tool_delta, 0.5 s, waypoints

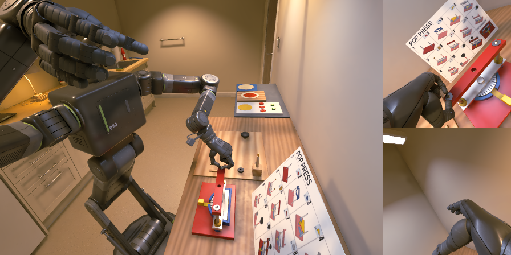R -84 31 262, 91 39 -11, -4 -18 -98, 96, tips 15 -12 123, 21 106 124, 4 106 125, -13 107 122, -28 104 102. L 71 581 644, 0 100 0, -89 0 46, 7, tips 18 -31 107, 18 -62 108, 6 -45 65, -10 -42 57, -22 -41 53. Base. Camera 716, -5 50 86, 100 10 0

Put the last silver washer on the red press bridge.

R500500500500500500500 L500500502500500500497t500499499i500503498m500500500r500500500l501501501 B500500500
